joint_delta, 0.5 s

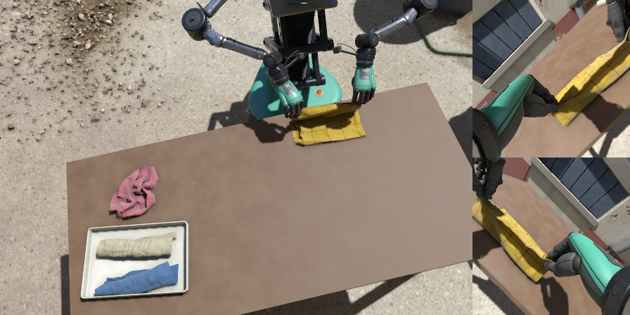R joints 63 61 -66 118 36 -49 47, 552 -152 895, 25 9 -96, 91 33 27, 0, tips 16 39 125, 20 52 126, 4 49 125, -12 47 122, -27 49 109. L joints 57 43 -60 116 23 -67 53, 549 73 895, 25 -7 -97, -94 23 -26, 0, tips 14 -39 126, 20 -51 126, 4 -50 127, -12 -47 122, -28 -49 109. Torso joints 228. Base. Camera 1280 -412 2154, -42 0 -91, 16 98 -7

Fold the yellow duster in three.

R596339478261689369332500t501516494i500491497m500497498r500501500l500500500 L598373501242682437353500t503479493i499510497m501506497r500499500l500499500 B500500500
